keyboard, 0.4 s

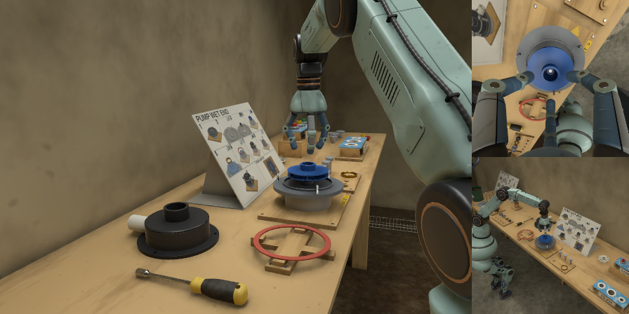R 185 196 932, 0 100 1, 84 0 -54, 60, tips 0 -38 147, 33 18 146, -32 19 146. Base. Camera 372, -1 23 97, 100 4 0

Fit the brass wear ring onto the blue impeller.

> r2 z2
